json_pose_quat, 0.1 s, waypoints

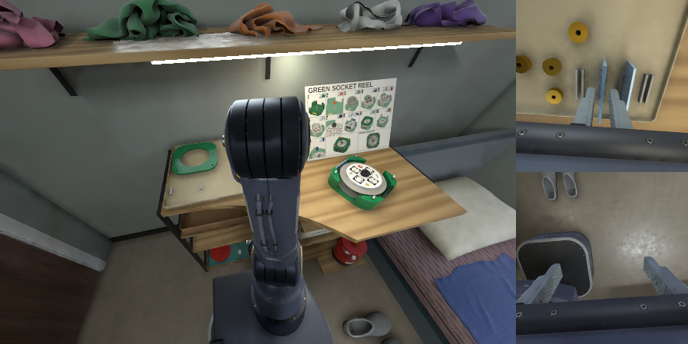R 328 -348 842, 0 0 -100, 0 -100 0, 110. L 127 520 833, 0 1 -100, 100 3 0, 18. Base. Head 78 47. Camera -13 78 1309, 14 67 -73, 98 -20 0
{"right": {"position": [0.328, -0.348, 0.842], "rotation": [0.001, -1.000, 0.000, 0.001], "gripper": 0.110}, "left": {"position": [0.127, 0.520, 0.833], "rotation": [0.002, -0.698, -0.716, -0.002], "gripper": 0.018}, "base": [0.000, 0.000, 0.000], "head": [1.370, 0.821]}

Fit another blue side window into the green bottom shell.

{"right": {"position": [0.328, -0.349, 0.842]}, "left": {"position": [0.128, 0.521, 0.834], "rotation": [0.000, -0.698, -0.716, 0.001], "gripper": 0.002}, "base": [0.000, 0.000, -0.001], "head": [1.357, 0.819]}
